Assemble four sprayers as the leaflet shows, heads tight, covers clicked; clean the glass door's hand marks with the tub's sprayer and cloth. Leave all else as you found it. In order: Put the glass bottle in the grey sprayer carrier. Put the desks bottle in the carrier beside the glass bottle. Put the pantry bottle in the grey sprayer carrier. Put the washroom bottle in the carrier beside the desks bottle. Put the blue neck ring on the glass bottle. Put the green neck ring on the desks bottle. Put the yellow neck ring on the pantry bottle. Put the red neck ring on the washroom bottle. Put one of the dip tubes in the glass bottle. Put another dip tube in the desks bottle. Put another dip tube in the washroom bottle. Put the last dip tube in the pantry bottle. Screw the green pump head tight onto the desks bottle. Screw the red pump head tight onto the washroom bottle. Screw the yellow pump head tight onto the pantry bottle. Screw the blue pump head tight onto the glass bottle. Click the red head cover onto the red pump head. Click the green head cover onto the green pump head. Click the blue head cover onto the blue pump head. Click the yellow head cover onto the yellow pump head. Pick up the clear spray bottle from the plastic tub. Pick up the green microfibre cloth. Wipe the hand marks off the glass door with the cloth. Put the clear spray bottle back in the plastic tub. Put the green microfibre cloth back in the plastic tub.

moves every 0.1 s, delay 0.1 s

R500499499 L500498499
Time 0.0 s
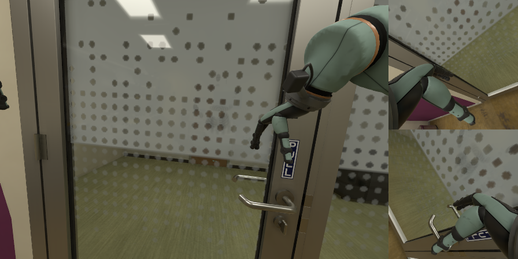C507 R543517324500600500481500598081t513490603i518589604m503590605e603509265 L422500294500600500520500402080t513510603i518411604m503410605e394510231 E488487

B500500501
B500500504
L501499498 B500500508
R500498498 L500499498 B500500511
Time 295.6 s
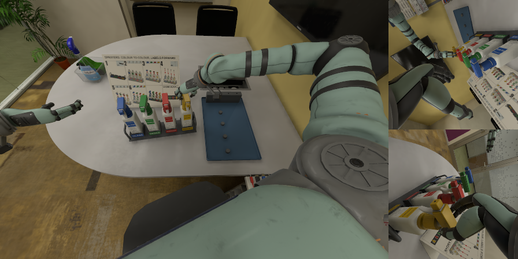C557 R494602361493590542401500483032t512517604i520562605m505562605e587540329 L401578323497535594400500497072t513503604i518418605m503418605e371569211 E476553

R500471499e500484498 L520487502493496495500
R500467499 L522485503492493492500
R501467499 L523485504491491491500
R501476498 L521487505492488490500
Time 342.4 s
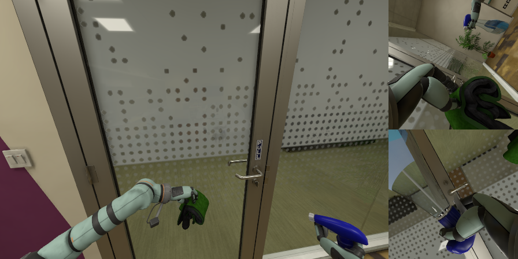C517 R597595319578491562442530576031t513516604i518562605m503557605e628576224 L496603355543582538414550491007t505482604i517464603m507459607e398600301 E524512

hold
hold
hold
hold
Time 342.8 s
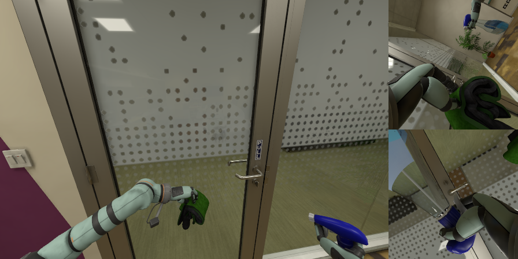C517 R597595319578491562442530576031t513516604i518562605m503557605e628576224 L496603355543582538414550491007t505482604i517464603m507459607e398600301 E524512

Rt498506499i500495500
hold
B501500500
hold
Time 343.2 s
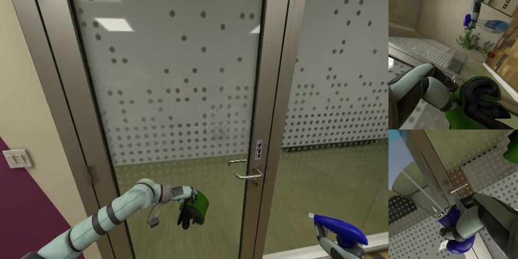C517 R597595319578491562442530576031t513516604i518562605m503557605e628576224 L496603355543582538414550491007t505482604i517464603m507459607e398600301 E524512

B502500500
B503500500
B503499500
B502499500
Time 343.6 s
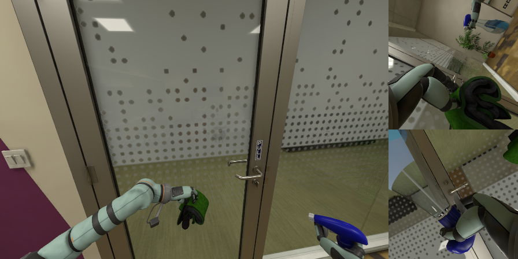C516 R597595319578491562442529576031t513516604i518562605m503557605e628576225 L496602355543582538414550491007t505482604i517464603m507459607e399600301 E524512

B503500500
B503500500
B503499500
B504499500
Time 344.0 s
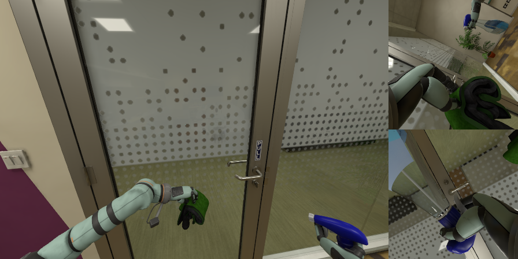C516 R597595319578491562442529576031t513516604i518562605m503557605e628576224 L496602355543582538414550491007t505482604i517464603m507459607e398600301 E524512

B504500500
B504500500
B505499500
B505499500
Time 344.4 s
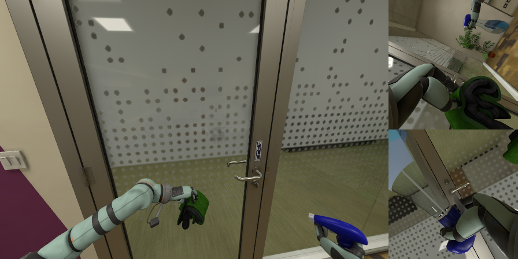C517 R597595319578491562442530576031t513516604i518562605m503557605e628576224 L496603355543582538414550491007t505482604i517464603m507459607e398600301 E524512

B505499500
B505499500
B505499500
B505499500
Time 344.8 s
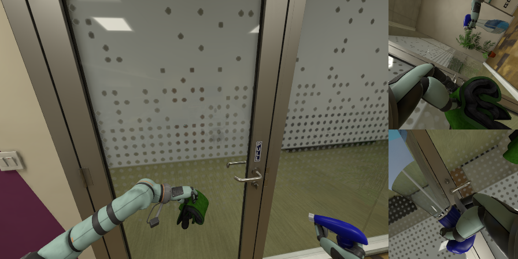C517 R597595319578491562442530576031t513517604i518562605m503557605e628576224 L496603355543582538414550491007t505482604i517464603m507459607e398600301 E524512

B505499500
B505499500
B505499500
B505500500
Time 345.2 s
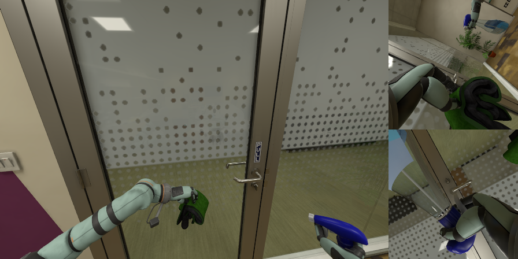C517 R597595319578491562442530576031t513517604i518562605m503557605e628576224 L496603355543582538414550491007t505482604i517464603m507459607e398600301 E524512

B506500500
B506499500
B505499500
B504499500
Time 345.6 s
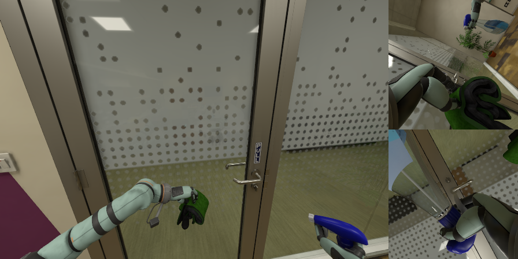C516 R597595319578491562442530576030t513517604i518562605m503557605e628576225 L496603355543582538414550491007t505482604i517464603m507459607e399600301 E524512

B504499500
B505499500
B505499500
B504500500
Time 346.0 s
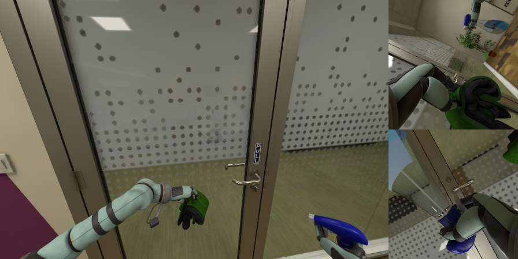C516 R597595319578491562442529576030t513517604i518562605m503557605e628576225 L496602355543582538414550491007t505482604i517464603m507459607e398600301 E524512

B504500500
B504499500
B503499500
B503500500
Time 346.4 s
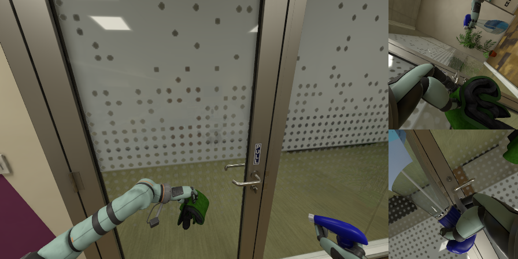C517 R597595319578491562442530576030t513517604i518562605m503557605e628576224 L496603355543582538414550491007t505482604i517464603m507459607e398600300 E524512

B503500500
B503499500
hold
B502500500
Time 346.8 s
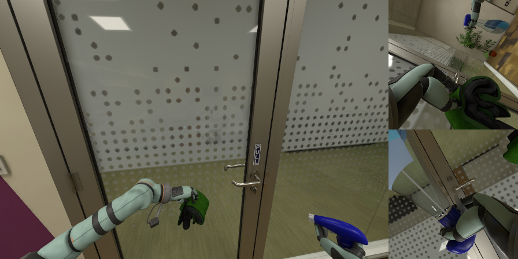C517 R597595319578491562442530576030t513517604i518562605m503557605e628576224 L496603355543582538414550491007t505482604i517464603m507459607e398600301 E524512

hold
hold
hold
B501500500
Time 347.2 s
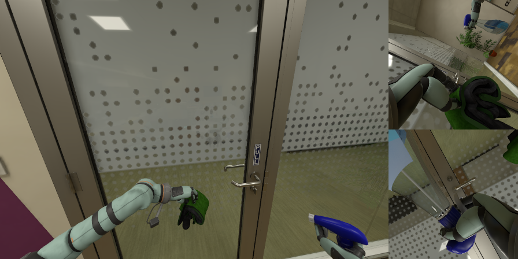C517 R597595319578491562442530576030t513517604i518562605m503557605e628576224 L496603355543582538414550491007t505482604i517464603m507459607e398600300 E524512

B502500500
B506499500
B509498500
hold
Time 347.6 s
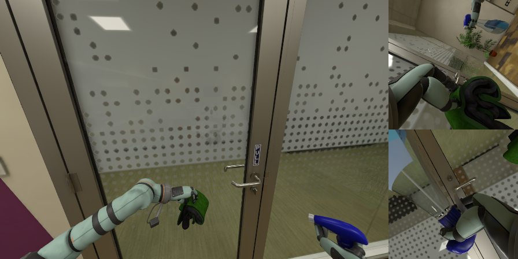C516 R598595319578491562442529576030t513517604i518562605m503557605e628576225 L496602356544582538414550491007t505482604i517464603m507459607e399600302 E524512

hold
hold
hold
hold
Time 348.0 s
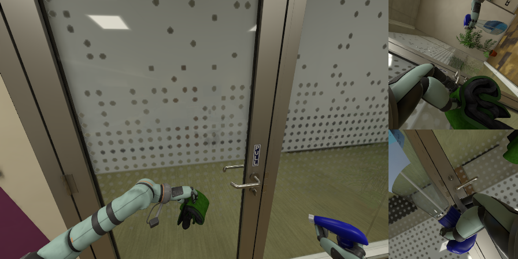C517 R597595319578491563442530576030t513517604i518562605m503557605e627576224 L496603355543582538414550491007t505482604i517464603m507459607e398600300 E524512

hold
hold
hold
hold
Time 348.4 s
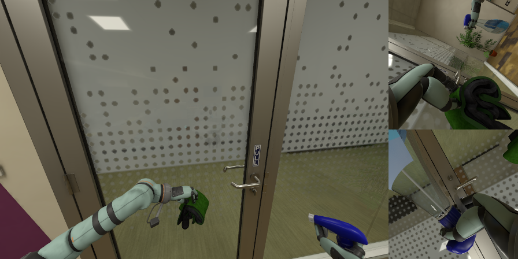C517 R597595319578491562442530576030t513517604i518562605m503557605e628576224 L496603355543582538414550491007t505482604i517464603m507459607e398600301 E524512

hold
hold
hold
hold
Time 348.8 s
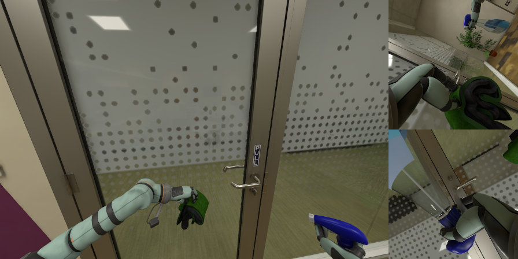C516 R597595319578491562442529576030t513517604i518562605m503557605e628576225 L496602355543582538414550491007t505482604i517464603m507459607e398600301 E524512

hold
hold
hold
hold
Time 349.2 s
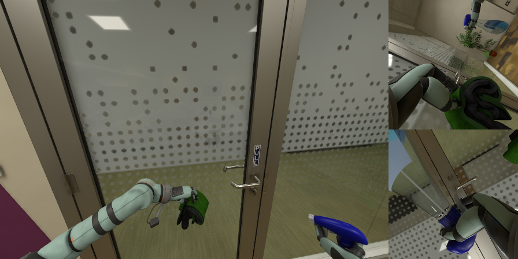C517 R597595319578491562442530576030t513517604i518562605m503557605e628576224 L496603355543582538414550491007t505482604i517464603m507459607e398600301 E524512

hold
hold
hold
hold
